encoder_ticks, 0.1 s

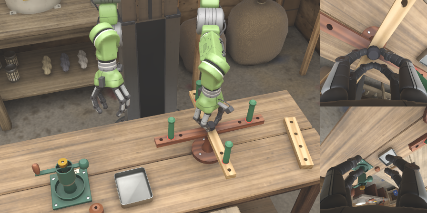R joints 11 -19 29 122 123 145 59, 424 -260 1002, 34 -6 -94, 58 80 16, 55, tips 19 -35 146, 18 36 147, -18 35 146, -18 -35 147. L joints -18 -2 61 45 132 132 -91, 523 54 948, 0 0 -100, 48 -88 0, 23, tips 20 19 146, 18 -20 146, -18 -5 141, -18 5 141. Torso joints 797. Base. Camera 1383 -349 2003, -67 18 -72, 26 97 0
2170,1829,2374,3435,3446,3695,2722,55,19,-35,146,18,36,147,-18,35,146,-18,-35,147,1841,2030,2739,2563,3546,3544,1013,23,20,19,146,18,-20,146,-18,-5,141,-18,5,141,797,0,0,2048

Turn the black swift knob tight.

2171,1829,2374,3436,3447,3695,2722,55,19,-36,146,18,36,147,-18,36,146,-18,-36,147,1843,2025,2744,2563,3551,3546,995,8,18,-8,133,20,18,125,-18,17,129,-18,-17,128,797,0,0,2048
